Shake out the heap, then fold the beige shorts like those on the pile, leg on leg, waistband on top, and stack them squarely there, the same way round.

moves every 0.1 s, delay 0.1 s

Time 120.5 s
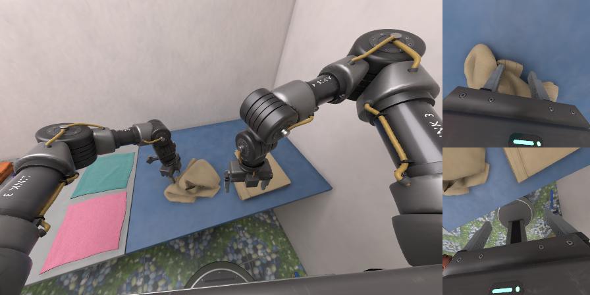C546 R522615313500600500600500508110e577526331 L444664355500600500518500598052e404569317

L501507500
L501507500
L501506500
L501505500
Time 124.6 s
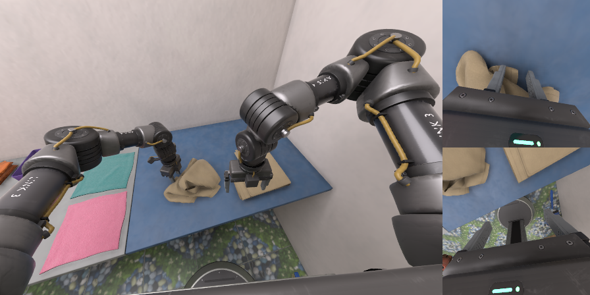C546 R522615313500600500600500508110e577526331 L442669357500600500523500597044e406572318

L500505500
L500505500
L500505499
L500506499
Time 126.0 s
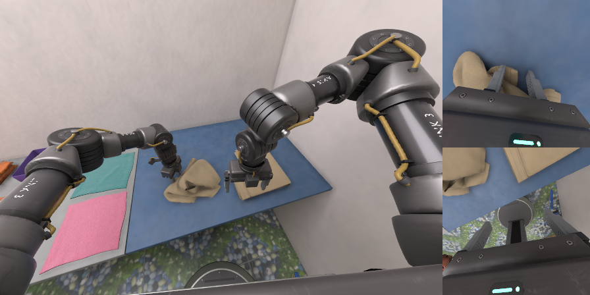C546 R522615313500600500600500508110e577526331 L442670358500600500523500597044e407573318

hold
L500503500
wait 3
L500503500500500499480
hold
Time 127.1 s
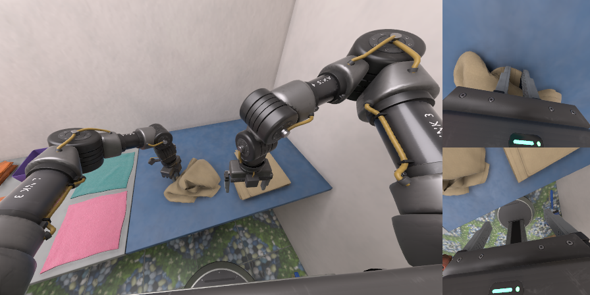C546 R522615313500600500600500508110e577526331 L442670358500600499523501597025e406573318

hold
hold
L500503500
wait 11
L500503501501500500490
L500503501501500500490
L500503501501500500490
L500502501500500500491
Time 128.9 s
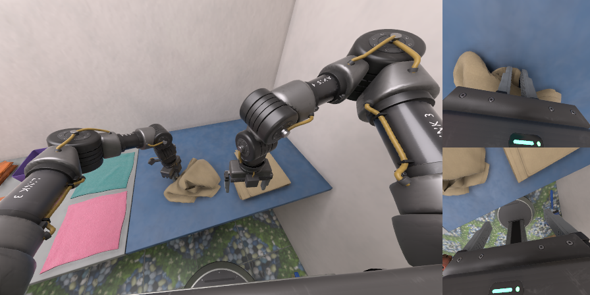C546 R522615313500600500600500508110e577526331 L442670358500600500523500597016e406573318

L499503501500500500492
L500503501500500500492
hold
hold
hold
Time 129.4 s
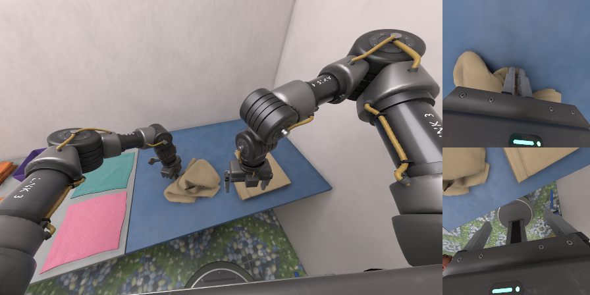C546 R522615313500600500600500508110e577526331 L442670358500600500523500597008e406573318

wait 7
L499502500
hold
L500503500
hold
hold
hold
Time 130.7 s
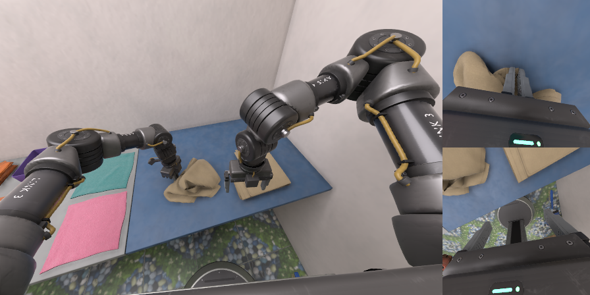C546 R522615313500600500600500508110e577526331 L442670358500600500523500597008e406573318

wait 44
L499502500
L499500501
L498497502
L496491503
L495486503
L495480503500500500495
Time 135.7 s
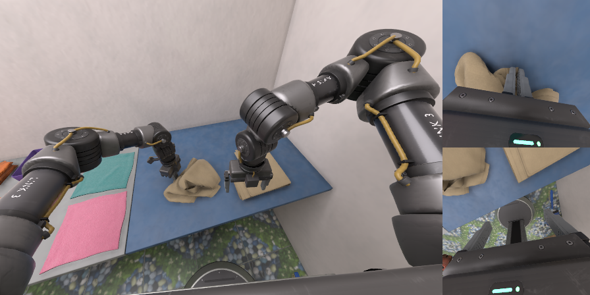C546 R522615313500600500600500508110e577526330 L441668358500600500523500597006e406572317

L496477503
L496474504
L496474503
L496473504e496479501
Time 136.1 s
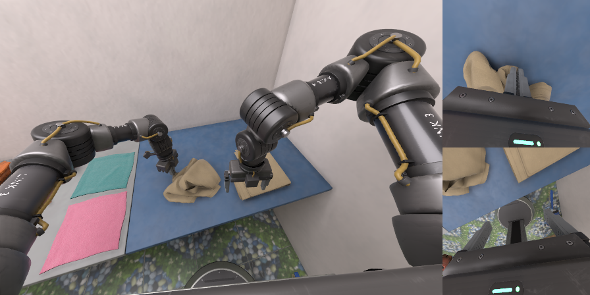C546 R522615313500600500600500508110e577526331 L440660359500600500523500597003e403567317

L497474503e499474503
L498477502e500472502
L499481501e501474502
L500486500
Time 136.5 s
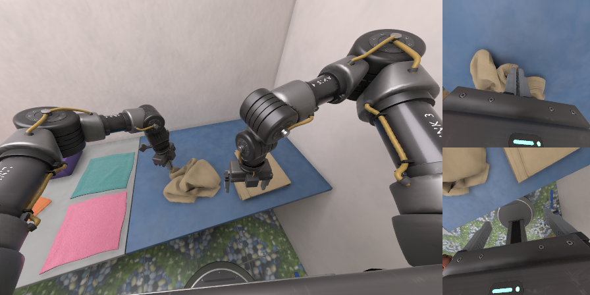C546 R522615313500600500600500508110e577526331 L438650360500600500523500597003e402558318

L500489501
hold
hold
hold
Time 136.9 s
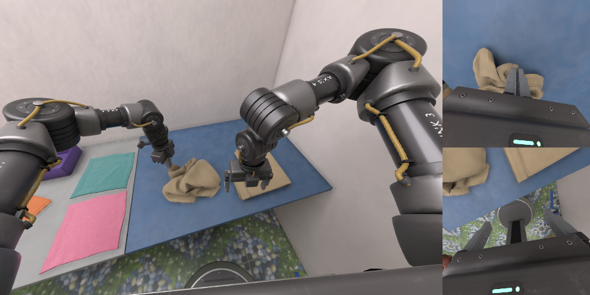C546 R522615313500600500600500508110e577525330 L438647361500600500523500597003e402553318

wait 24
L501496500
L502491499
L504484499
L505478500e501483500
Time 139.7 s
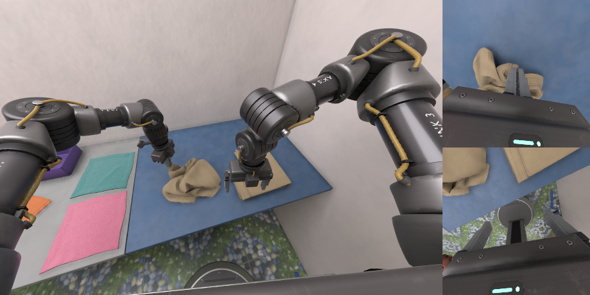C546 R522615313500600500600500508110e577525330 L439645360500600500523500597003e402552318

L506472500e504474500
L507467499e504471499
L507465499e504471498
L507464499e505469497
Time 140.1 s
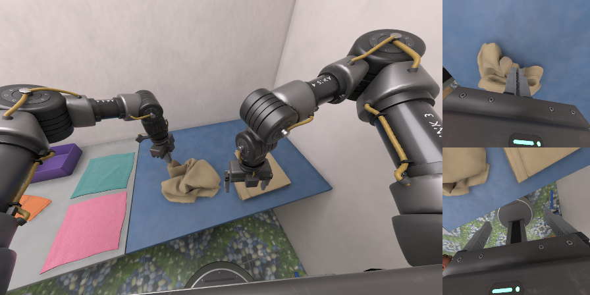C546 R522615313500600500600500508110e577526331 L441636360500600500523500597003e403544318

L506464499e506470497
L507464499e506471496
L507465498e508469495
L508464499e509468494
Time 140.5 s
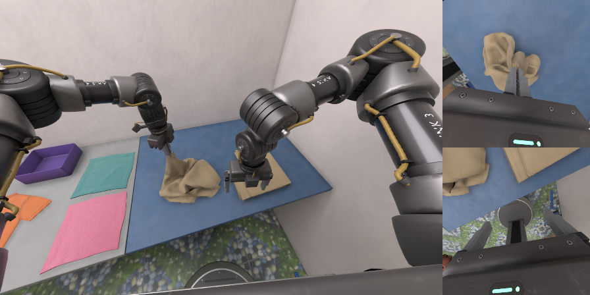C546 R522615313500600500600500508110e577526331 L443622360500600500523500597003e405533317

L508464498500499500500e509471494
L507464498500498500500e508472493
L506464498500497500500e510471492
L506464499500496500500e510472491
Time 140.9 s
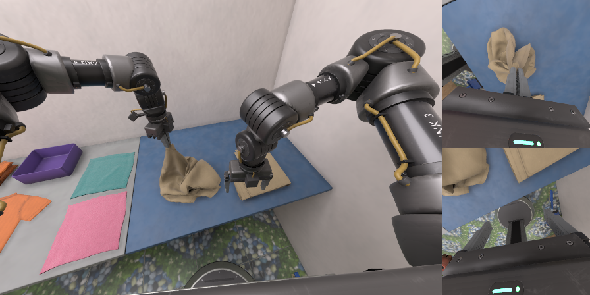C546 R522615313500600500600500508110e577526331 L446609360500600500522500598003e408522314

L507464498500496500500
L507464498500496500500e511475491
L507464498500495500500e513472489
L507464498500495500500
